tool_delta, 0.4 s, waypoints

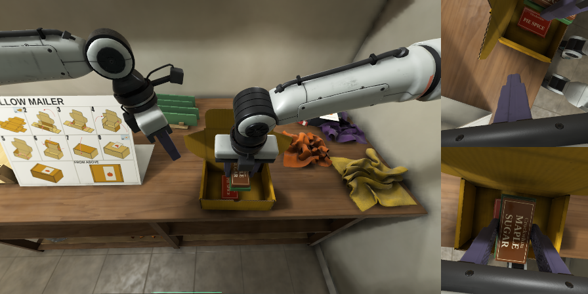R 55 416 267, 1 98 21, 100 -1 -2, 56. L -124 356 285, 18 98 1, 51 -8 -86, 0. Base. Head 0 49. Camera 536, 0 75 66, 100 0 0

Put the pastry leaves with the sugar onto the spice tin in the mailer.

R491477573501500500488 L504455494497503562500 B500500500 E501500
